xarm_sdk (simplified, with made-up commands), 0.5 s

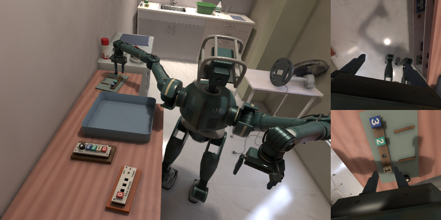R -186 -745 896, 0 1 -100, 21 -98 -1, 43. L 418 270 1045, 0 0 -100, 0 -100 0, 110. Base. Camera 932 85 1630, -74 -27 -62, -42 90 12
right.set_servo_cartesian([-186.2, -745.0, 896.3, -179.6, -0.4, 12.2])
right.set_gripper_position(333)
left.set_servo_cartesian([418.2, 270.4, 1045.4, 179.9, 0.0, 0.1])
left.set_gripper_position(850)
base.move(0.0, 0.0, 0.0)

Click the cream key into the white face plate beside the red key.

right.set_servo_cartesian([-200.5, -750.8, 873.4, -179.7, 0.0, 12.4])
left.set_servo_cartesian([418.4, 270.4, 1045.3, 180.0, 0.0, 0.1])
base.move(-0.2, -0.1, 0.0)
